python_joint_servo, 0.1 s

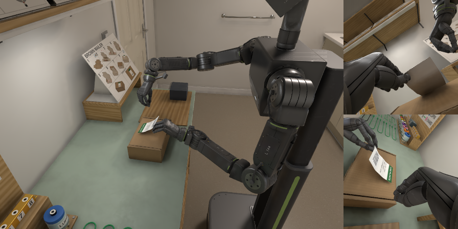R joints 61 31 -56 71 86 -69 -32, 597 -121 1004, -13 6 -99, 47 88 0, 0, tips 12 35 104, 18 42 106, 3 41 105, -10 42 102, -24 44 92. L joints 4 15 -41 99 -98 -36 115, 530 34 983, 90 -21 -38, -40 -7 -91, 0, tips 24 -40 103, 16 -38 104, 4 -36 104, -10 -38 102, -23 -40 92. Torso joints 819. Base. Camera 346 826 1599, 11 -82 -56, -99 -13 -1
right.servo_j([1.057, 0.541, -0.980, 1.235, 1.507, -1.208, -0.557])
right.gripper.move(0.000)
right.move_thumb(0.012, 0.035, 0.104)
right.move_index(0.018, 0.042, 0.106)
right.move_middle(0.003, 0.041, 0.105)
right.move_ring(-0.010, 0.042, 0.102)
right.move_little(-0.024, 0.044, 0.092)
left.servo_j([0.065, 0.253, -0.721, 1.727, -1.711, -0.634, 2.006])
left.gripper.move(0.000)
left.move_thumb(0.024, -0.040, 0.103)
left.move_index(0.016, -0.038, 0.104)
left.move_middle(0.004, -0.036, 0.104)
left.move_ring(-0.010, -0.038, 0.102)
left.move_little(-0.023, -0.040, 0.092)
torso.move(0.819)
base.move(0.000, 0.000, 0.000)

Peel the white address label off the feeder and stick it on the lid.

right.servo_j([1.064, 0.432, -1.014, 1.204, 1.440, -1.164, -0.486])
right.move_thumb(0.013, 0.038, 0.103)
right.move_index(0.018, 0.039, 0.104)
left.servo_j([0.054, 0.262, -0.738, 1.705, -1.739, -0.657, 2.050])
left.move_thumb(0.015, -0.045, 0.101)
